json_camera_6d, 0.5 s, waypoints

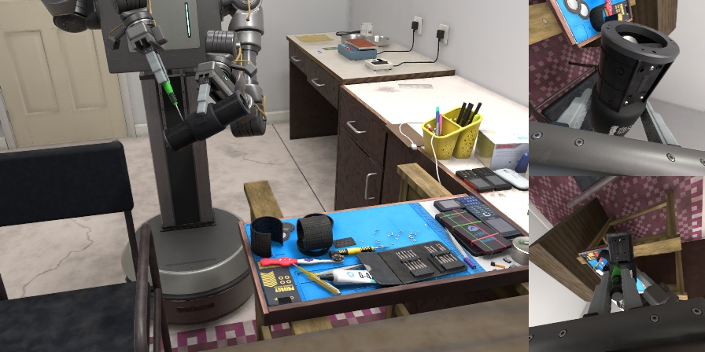R -238 -227 1097, 39 92 2, 8 -6 99, 16. L -126 -136 1100, -9 92 -38, -39 -38 -84, 69. Camera 611, -3 -89 -46
{"right": {"position": [-0.238, -0.227, 1.097], "rotation": [-0.915, 0.389, 0.102, 0.085, -0.061, 0.995], "gripper": 0.016}, "left": {"position": [-0.126, -0.136, 1.100], "rotation": [0.918, -0.068, -0.391, -0.386, -0.380, -0.841], "gripper": 0.069}}

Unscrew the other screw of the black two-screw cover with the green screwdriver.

{"right": {"position": [-0.237, -0.226, 1.095], "rotation": [-0.449, 0.193, -0.873, -0.798, 0.354, 0.488], "gripper": 0.000}, "left": {"position": [-0.127, -0.139, 1.100], "rotation": [0.919, -0.060, -0.390, -0.382, -0.386, -0.840], "gripper": 0.050}}
